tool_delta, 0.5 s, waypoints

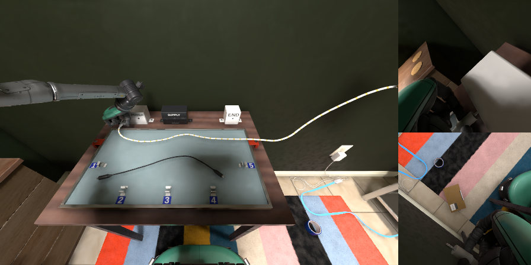R 581 190 365, -3 67 74, 3 74 -67, 0, tips 18 35 106, 19 57 107, 6 45 63, -10 43 56, -22 41 51. L -353 418 443, -10 100 -2, 99 9 -13, 1, tips 19 -35 106, 19 -56 107, 7 -45 62, -10 -43 56, -22 -42 51. Base. Head 0 35. Camera 430, 0 72 69, 100 0 0

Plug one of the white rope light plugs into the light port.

R500500500500500500499t502516492i504483487m500499500r500500500l501500501 L508499500500500500499t500484491i504517488m500500500r500501500l501500501 B500500500
